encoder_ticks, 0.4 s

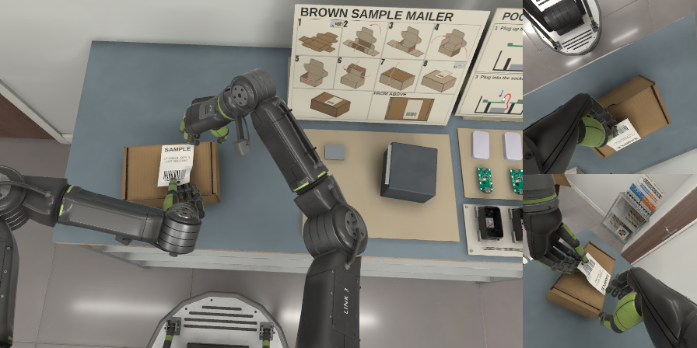R joints 65 11 -51 61 81 -83 -54, 556 -5 153, 0 0 -100, -4 100 0, 37, tips 15 21 125, 21 73 126, 4 73 125, -12 74 122, -27 76 109. L joints 82 17 -106 112 -132 92 116, 456 66 114, 89 26 -37, 37 5 93, 0, tips 15 -41 125, 21 -52 126, 4 -52 125, -12 -47 122, -27 -49 109. Torso joints 451. Base. Camera 202 -144 1014, 31 2 -95, 5 -100 0
2791,2171,1472,2740,2970,1105,1429,37,15,21,125,21,73,126,4,73,125,-12,74,122,-27,76,109,2979,2237,839,3327,543,3094,3365,0,15,-41,125,21,-52,126,4,-52,125,-12,-47,122,-27,-49,109,451,0,0,2048

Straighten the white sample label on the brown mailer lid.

2794,2042,1443,2603,2936,1160,1376,39,15,19,125,21,74,126,4,74,125,-12,75,122,-27,77,109,2979,2237,839,3327,544,3095,3365,0,15,-51,121,20,-45,123,5,-48,123,-12,-47,122,-27,-49,109,451,0,0,2048
